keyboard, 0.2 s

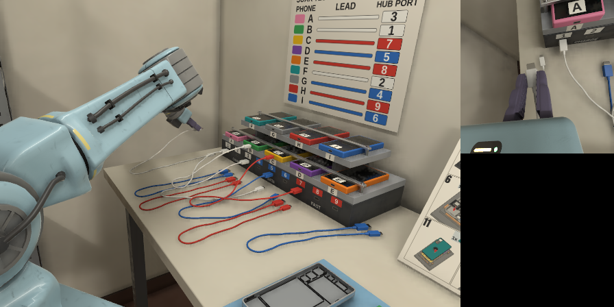R -101 283 1025, 59 66 46, 60 1 -80, 15. Base. Camera 1213, 1 34 94, 100 -3 0

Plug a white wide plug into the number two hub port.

> d1 r11 s36 e1 x6
